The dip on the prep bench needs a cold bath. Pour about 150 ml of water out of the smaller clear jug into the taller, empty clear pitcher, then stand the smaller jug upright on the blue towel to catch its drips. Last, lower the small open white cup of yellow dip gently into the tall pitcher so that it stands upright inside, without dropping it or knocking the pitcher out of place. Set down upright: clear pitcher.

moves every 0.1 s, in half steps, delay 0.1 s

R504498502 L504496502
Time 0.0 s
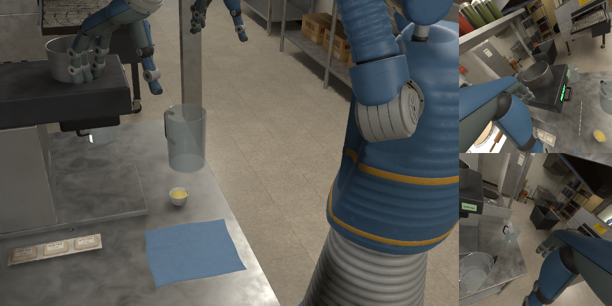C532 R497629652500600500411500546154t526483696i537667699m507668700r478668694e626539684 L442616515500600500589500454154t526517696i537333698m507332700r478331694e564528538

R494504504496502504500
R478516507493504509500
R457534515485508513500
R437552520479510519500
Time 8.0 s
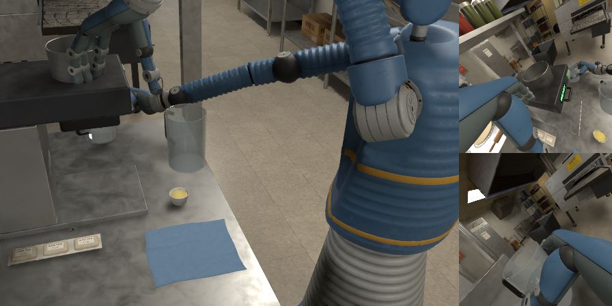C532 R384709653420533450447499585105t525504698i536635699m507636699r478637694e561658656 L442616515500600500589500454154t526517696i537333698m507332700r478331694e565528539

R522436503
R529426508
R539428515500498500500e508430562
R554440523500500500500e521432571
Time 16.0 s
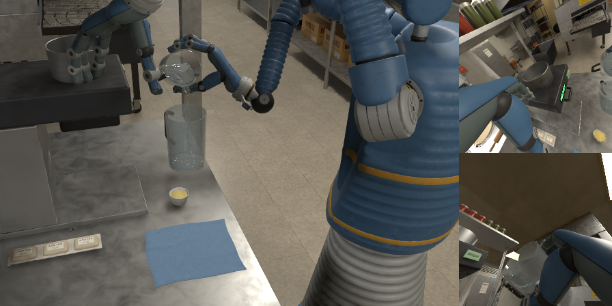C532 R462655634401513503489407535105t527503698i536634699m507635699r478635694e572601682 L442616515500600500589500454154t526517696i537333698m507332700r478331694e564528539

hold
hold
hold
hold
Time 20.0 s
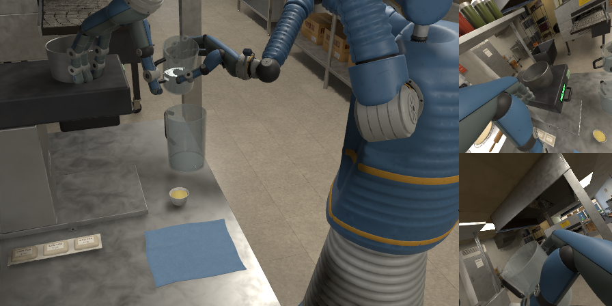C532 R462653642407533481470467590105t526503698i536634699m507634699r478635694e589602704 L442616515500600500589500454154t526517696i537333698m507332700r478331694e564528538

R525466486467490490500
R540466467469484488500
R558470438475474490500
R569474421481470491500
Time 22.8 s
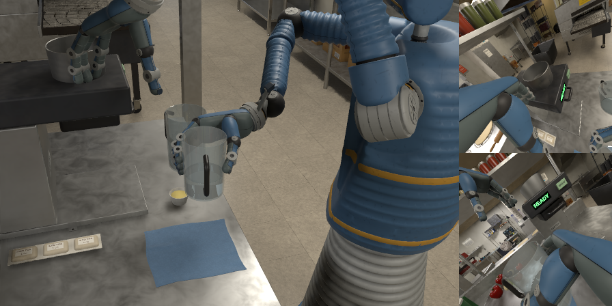C532 R487681519480534408402499520105t526503698i536634699m506635700r478635694e563630672 L442616515500600500589500454154t526517696i537333698m507332700r478331694e564528539

R476558405500488500500
R478558407500488500500
R481562419502490500500
R484564435502494500500
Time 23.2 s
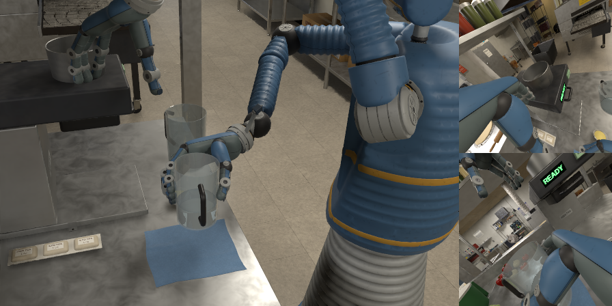C532 R483692502490533406400499510105t526503698i536634699m506635700r478635694e558640658 L442616515500600500589500454154t526517696i537333698m507332700r478331694e565529539

R491566460t504529500
R499564482
R502556498
R502546502
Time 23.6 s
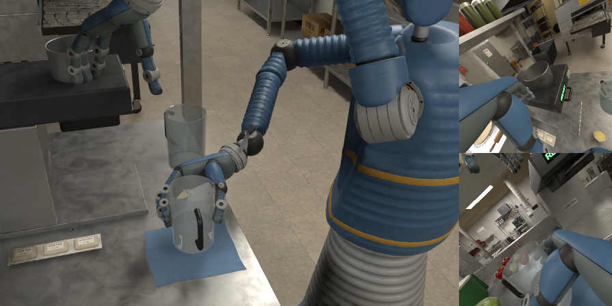C532 R481704497492534406400499509105t527503698i536634699m506635700r478635694e558651652 L442616515500600500589500454154t526517696i537333698m507332700r478331694e565529539

R502526500500502500500
R504510500
hold
hold
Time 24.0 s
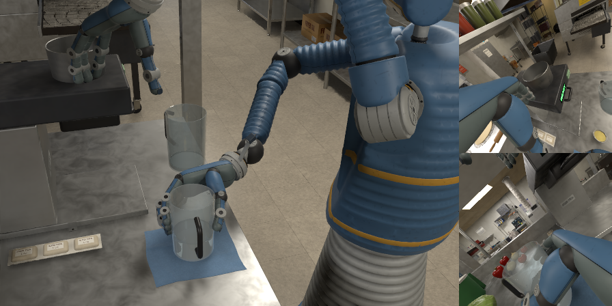C532 R481708497491533406400499509105t527503698i536634699m506635700r478635694e559655652 L442616515500600500589500454154t526517696i537333698m507332700r478331694e564529539

hold
hold
R502498502
R502502502
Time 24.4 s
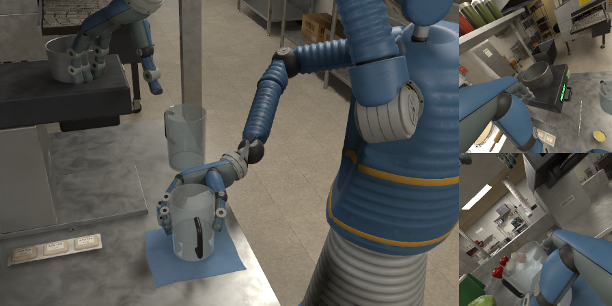C532 R481708497491534406400499509105t527503698i536634699m506635700r478635694e559655652 L442616515500600500589500454154t526517696i537333698m507332700r478331694e564529539

R502506502
R504506502
R502506502t502529500
R502506502
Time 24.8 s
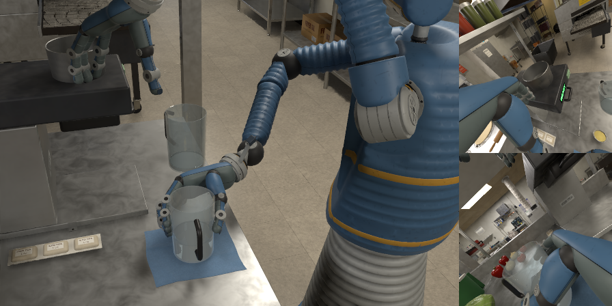C532 R481710497491534406400499509105t527503698i536634699m506635700r478635694e560657651 L442616515500600500589500454154t526517696i537333698m507332700r478331694e564529539

R502506502
R504506502
R504494502
hold
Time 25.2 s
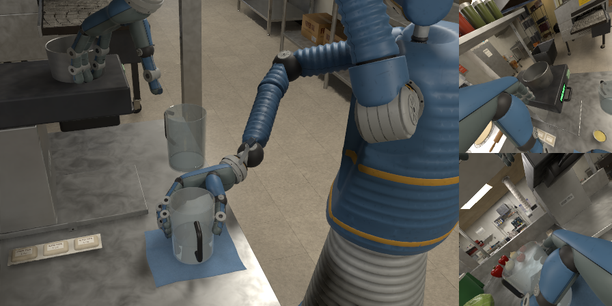C532 R481711497491534406400498509105t528503698i537634699m507635700r478635694e560658651 L442616515500600500589500454154t527517696i537333698m507332700r478331694e564529539

hold
hold
hold
hold
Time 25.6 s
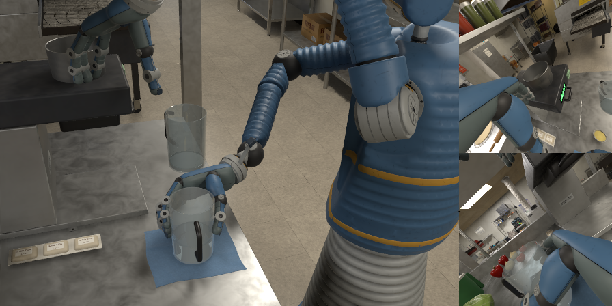C532 R481711497491534406400499509105t527503698i536634699m507635700r478635694e560657651 L442616515500600500589500454154t526517696i537333698m507332700r478331694e564529539

R504496502t501526500i500485499
Rt500511501i500493500m500497500r500499500
Rt500499500i500501500m500501500r500501500
Rt500498500i500502500m500502500r500502500
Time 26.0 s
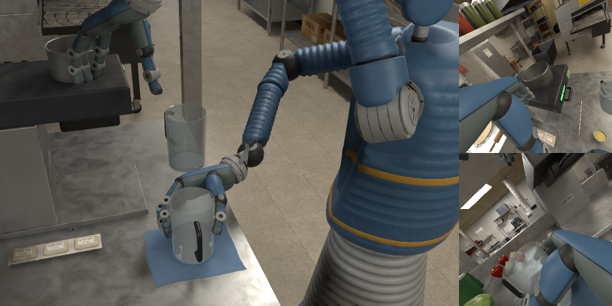C532 R481711497491534406400499509107t527502698i536635700m507635700r478636694e560657651 L442616515500600500589500454154t526517696i537333698m507332700r478331694e564529539

Rt501498500i500503500m500503500r500503500
Rt501497500i500504500m500504500r500504500
Rt500492500i500514500m500513500r500513500
Rt500488500i500518500m500520500r500520500
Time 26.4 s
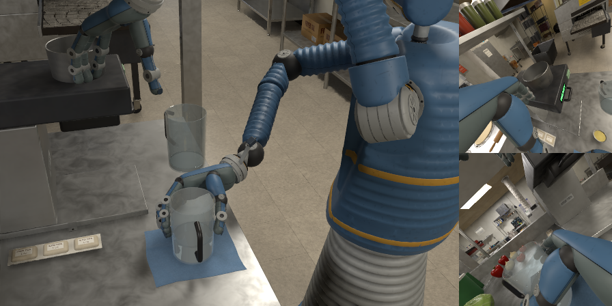C532 R481711497491534406400499509119t527497698i536642700m506642700r478642694e560657651 L442616515500600500589500454154t526517696i537333698m507332700r478331694e564529539

Rt499491500i500512500
Rt499498500i500509500
Rt500503501
Rt500503500
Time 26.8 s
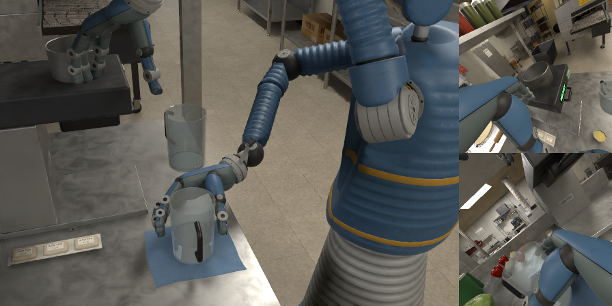C532 R481711497491534406400499509142t527490698i537658700m506658700r478658694e560657651 L442616515500600500589500454154t526517696i537333698m507332700r478331694e564529539

hold
hold
hold
R505482516t500499500m501501500r500502500
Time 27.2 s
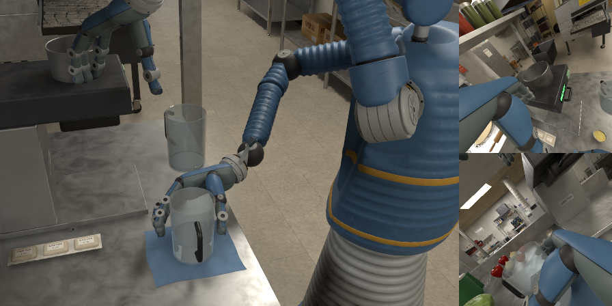C532 R481711497491534406400499509141t527492698i537659700m506658700r478659694e560657651 L442616515500600500589500454154t527517696i537333698m507332700r478331694e564529539

R506466532t500498500i500501500m501502500
R508446554
R508436564m500501500
R509428572
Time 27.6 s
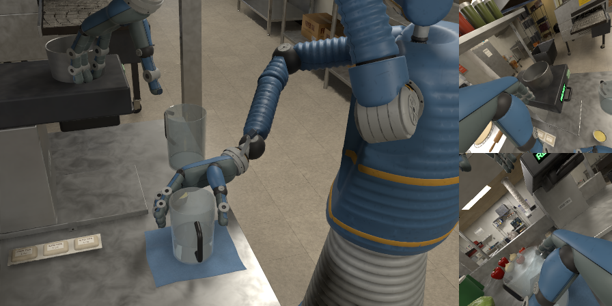C532 R482703506490534406401499511144t527490698i537660700m507660700r478660694e560650659 L442616515500600500589500454154t526517696i537333698m507332700r478331694e564529539

R509426574500496502500t500506500i500496500m500496500r500497500
R507426576504492504500t500514500i500488500m500488500r500489500
R503430576508488505500i500488500
R496448566517482511500t500513500i501489500m500488500r500489500
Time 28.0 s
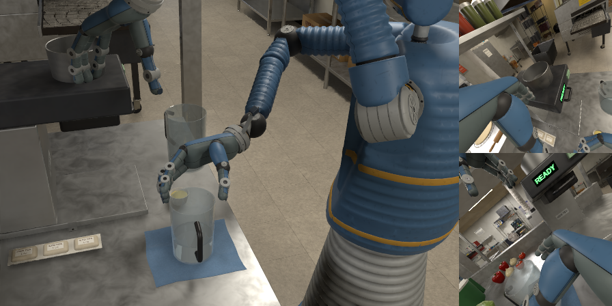C532 R483693517492536407400497508122t527502698i536649700m507650700r478651694e562637670 L442616515500600500589500454154t526517696i537333698m507332700r478331694e564529539

R492472555523476515500t500513500i501489500m500488500r500489500
R489492539527472518500t500514500i500489500m500488500r500489500
R488502531529472518500t500505500i500489500m500489500r500489500
R486504529531472518500t500503500i500495500m500495500r500496500
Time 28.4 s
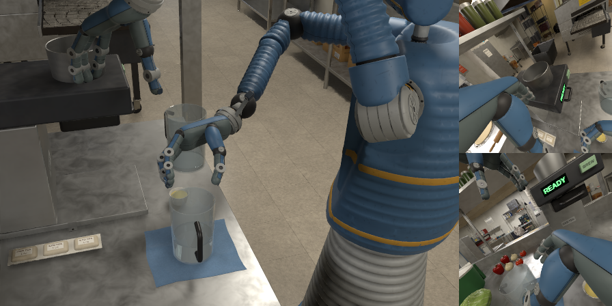C532 R481691525502549413401488491094t527516698i537636700m507636700r478638694e564625674 L442616515500600500589500454154t526517696i537333698m507332700r478331694e564529539

R488506529531474518500t500499500i500501500m499500500r500495500
R488506529531474520500t500506500i500498500m500499500
R490508527531476520500t499502500m500498500
R490508525531474520500t500505500
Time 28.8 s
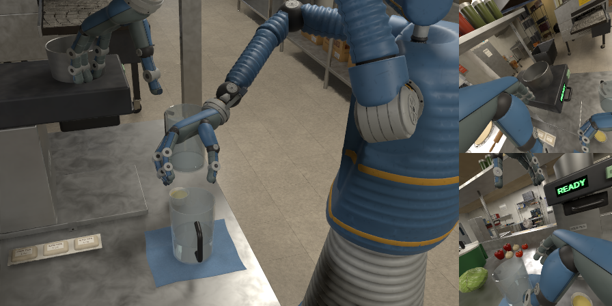C532 R479694531509565425406481471088t527518698i537633700m507633700r478633694e563618673 L442616515500600500589500454154t526517696i537333698m507332700r478331694e564529539

R490506525531474518500t500499500i500499500
R490506525531474518500
R490506525529476518500
R492508525529476520500
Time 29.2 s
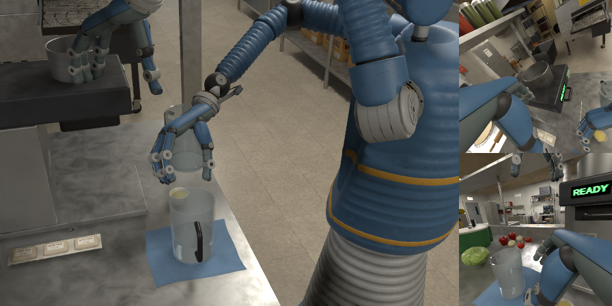C532 R477697536513579440415478452088t527518698i537632700m507632700r478633694e562613669 L442616515500600500589500454154t526517696i537333698m507332700r478331694e564529539

R492508525529474520500
R492508525531474520500
R491508523531474520500
R491510521531474520500
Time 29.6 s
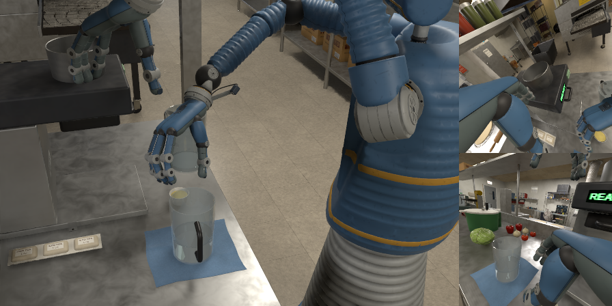C532 R475700541512590458427479435088t527518698i537632700m507632700r478633694e561609664 L442616515500600500589500454154t527517696i537333698m507332700r478331694e564529539

R493510522531474520500
R495510522531474520500
R494510524531474520500
R495512522529474518500
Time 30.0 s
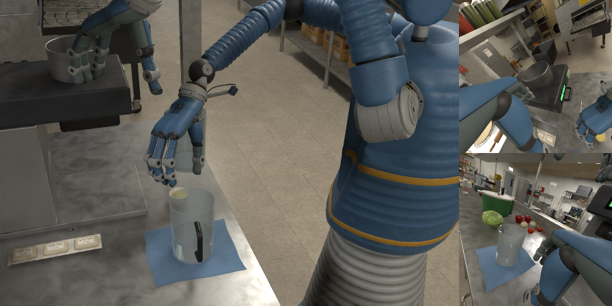C532 R473702546506597477441485421088t527518698i537632700m507632700r478633694e560605658 L442616515500600500589500454154t526517696i537333698m507332700r478331694e564529539

R495514522529474518500
R495512520529474518500
R495510518527476516500
R497508516523480515500
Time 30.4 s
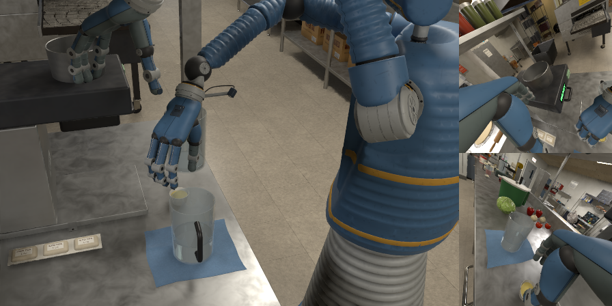C532 R471706550498600495456495410088t527518698i537632700m507632700r478633694e559602652 L442616515500600500589500454154t526517696i537333698m507332700r478331694e564529539

R501504512517486511500
R501500510510492507500
hold
hold
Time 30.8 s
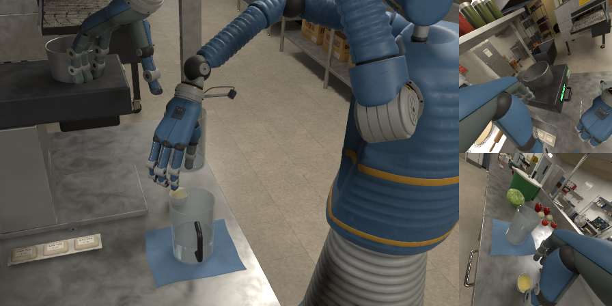C532 R470707553494600503462500407088t527518698i537632700m507632700r478633694e559600649 L442616515500600500589500454154t526517696i537333698m507332700r478331694e564529539

hold
hold
hold
hold
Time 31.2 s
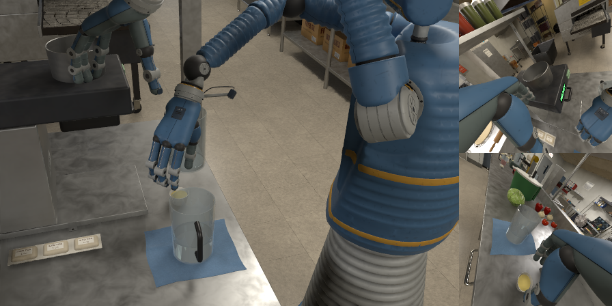C532 R470707552494600503462500408088t527518698i537632700m507632700r478633694e558600649 L442616515500600500589500454154t526517696i537333698m507332700r478331694e564529539

R506498500
hold
R504498500
hold
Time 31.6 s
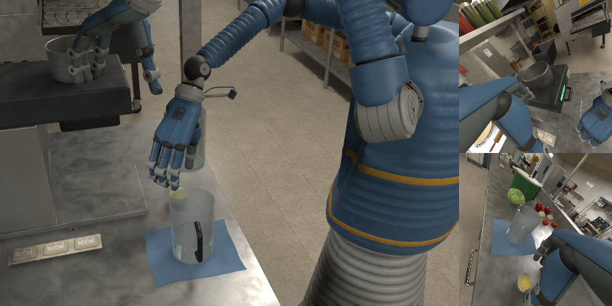C532 R470707552494600503462500408088t527518698i537632700m507632700r478633694e558600649 L442616515500600500589500454154t526517696i537333698m507332700r478331694e564529539

hold
R504496500
R504498500
R504514502
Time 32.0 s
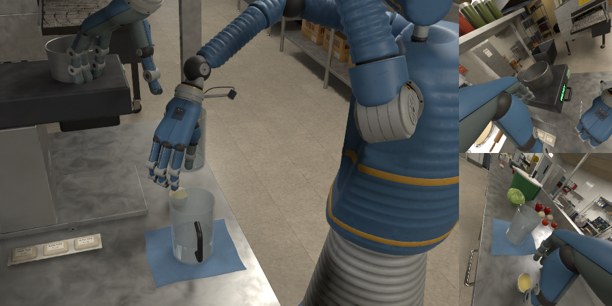C532 R470707552494600503462500408088t527518698i537632700m507632700r478633694e558600649 L442616515500600500589500454154t526517696i537333698m507332700r478331694e564529539

R506532502t500504500i500496500m500495500r500496500
R506552502t500505500i500495500r500495500
R506560502t500501500i500499500m500499500
R504560504t500505500i500498500m500499500
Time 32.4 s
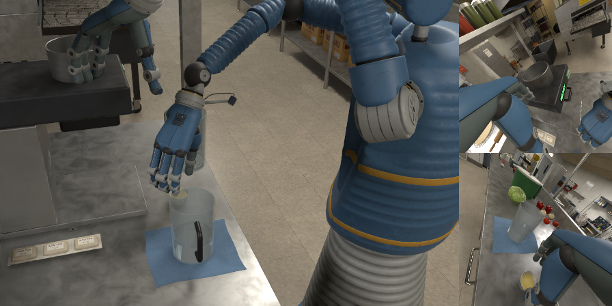C532 R470715552494600503462500408081t527521698i537628700m507628700r478629694e557605648 L442616515500600500589500454154t526517696i537333698m507332700r478331694e564529539

R506556504t500501500
R504544502t500504500i500497500m500497500
R506536502t499500500i500499500m500499500
R504520500
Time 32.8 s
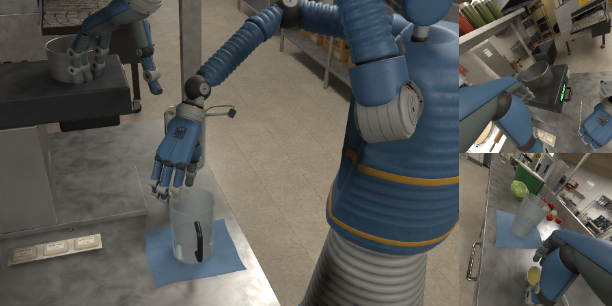C532 R471724553494600503462500407076t527524698i537626700m507627700r478628694e556610648 L442616515500600500589500454154t526517696i537333698m507332700r478331694e565529539

Rt500499500
Rt500499500
R504496502t500504500i500496500m500495500r500495500
Ri500495500
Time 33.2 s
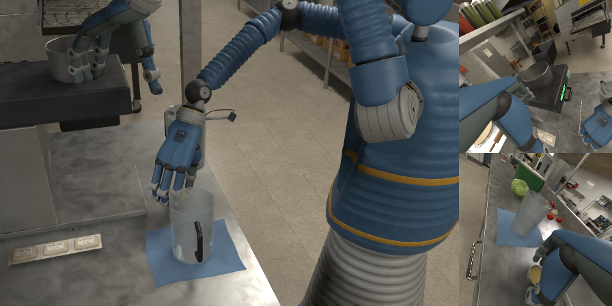C532 R471726552494600503462500408076t526524698i537626700m507626700r478627694e556611647 L442616515500600500589500454154t526517696i537333698m507332700r478331694e565529539

Rt500505500i500495500m500494500r500495500
Rt500504500i500494500m500494500r500494500
Rt500504500i500494500m500494500r500494500
Ri500494500m500494500r500494499
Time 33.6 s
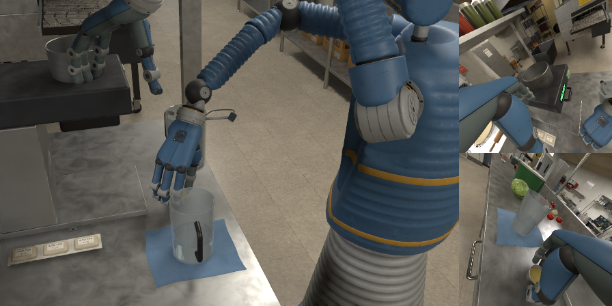C532 R471726553494600503462500408062t527529698i537618700m507618700r478619694e556611648 L442616515500600500589500454154t526517696i537333698m507332700r478331694e564529539

Rt500504500i500494500m500494500r500494499
Rt500504500i500494500m500494500r500494500
Rt500504500i500494500m500499500
Rt500499500i500494500r500496500
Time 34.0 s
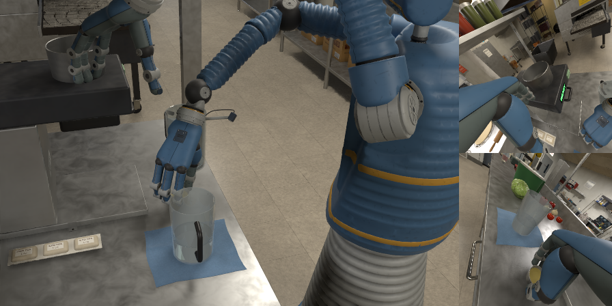C532 R471726553494600503462500408054t527532698i537610700m507613700r478613694e556611648 L442616515500600500589500454154t526517696i537333698m507332700r478331694e564529539

Ri500494500r500495500
Rt500503499i500499499m500497499r500493500
Rt500509499i500499499r500495500
Rm500497499
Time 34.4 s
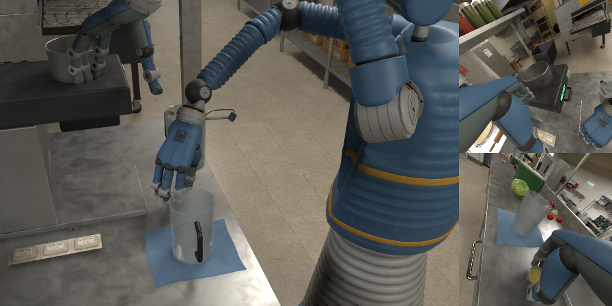C532 R471726553494600503462500408052t527532698i537609700m507613700r478605694e556611648 L442616515500600500589500454154t526517696i537333698m507332700r478331694e564529539

Ri500498500
Rt500506499
Ri500497499
hold
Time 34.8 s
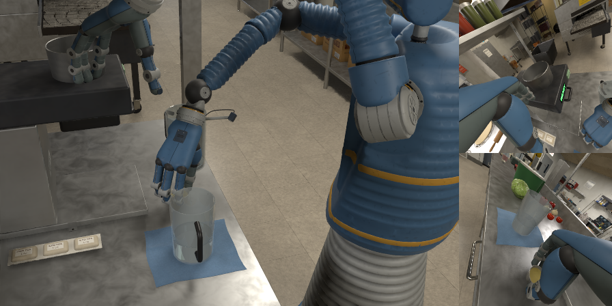C532 R471726553494600503462500408052t527533698i537609700m507613700r478605694e556611648 L442616515500600500589500454154t526517696i537333698m507332700r478331694e564529539

hold
R506478500
R508458501e502494506
R512430501
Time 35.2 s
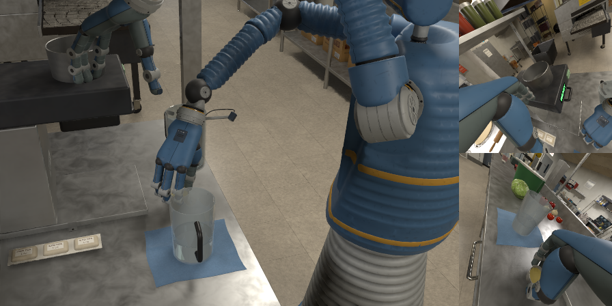C532 R471722552493600502462500408052t527533698i537609699m507613700r478605694e556609648 L442616515500600500589500454154t526517696i537333698m507332700r478331694e564529539

R514414503
R514402507
R517398509
R515394519500500500500
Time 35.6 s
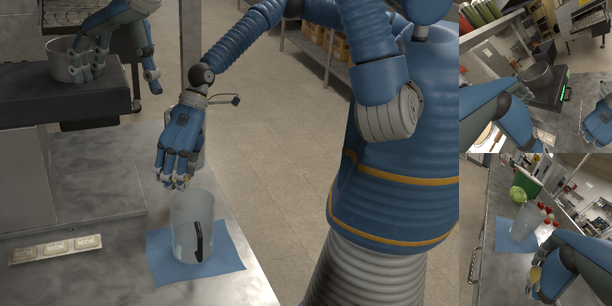C532 R473708553493600502462499408052t527533698i537609699m507613700r478605694e559598651 L442616515500600500589500454154t526517696i537333698m507332700r478331694e564528539

R516394529
R517392543502500502500e524456536
R515392553e529460542
R516394561502500502500
